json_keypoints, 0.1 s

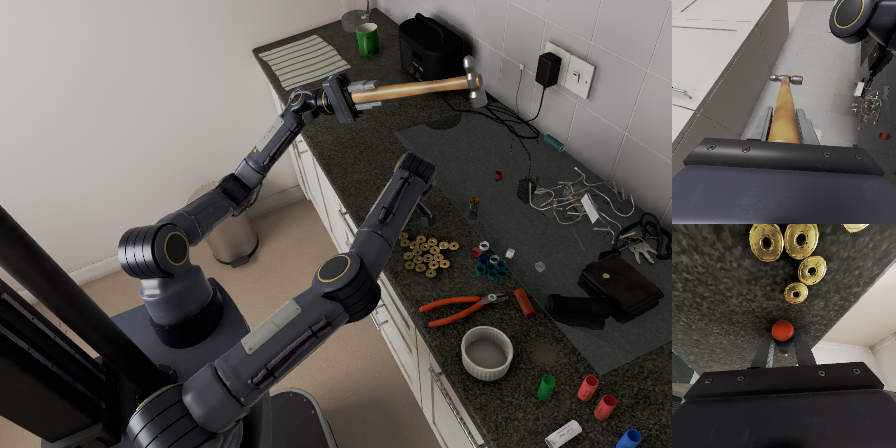R 585 188 17, -15 42 -89, -94 -34 0, 28. L 636 306 287, 59 -75 30, 18 -24 -95, 32. Camera 307 -559 844, 13 68 -72, 92 -35 -17
{"right": {"points": [603.8, 137.5, 124.5, 608.1, 196.5, 17.4, 562.8, 179.9, 17.3]}, "left": {"points": [565.8, 395.9, 251.1, 641.1, 299.5, 262.5, 631.6, 312.1, 312.3]}}

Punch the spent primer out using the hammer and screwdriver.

{"right": {"points": [603.9, 137.8, 125.6, 595.1, 191.8, 18.3, 576.3, 184.9, 18.3]}, "left": {"points": [566.4, 395.0, 249.6, 638.2, 303.1, 279.6, 634.2, 308.3, 298.5]}}
